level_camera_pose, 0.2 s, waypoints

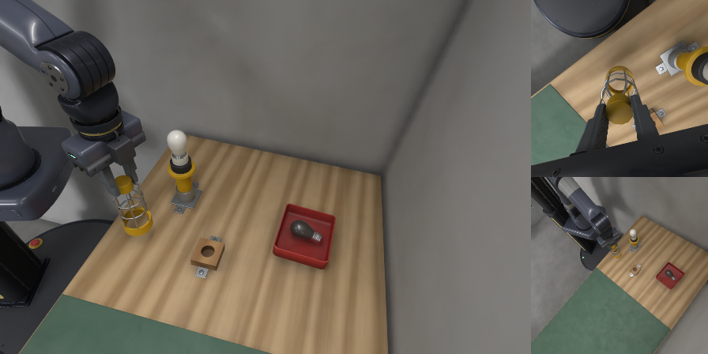R -230 427 383, 0 100 0, 52 0 85, 30. Camera 604, 5 72 70, 100 -7 0
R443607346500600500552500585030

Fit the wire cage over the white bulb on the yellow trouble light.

R443598347500600500518500598000
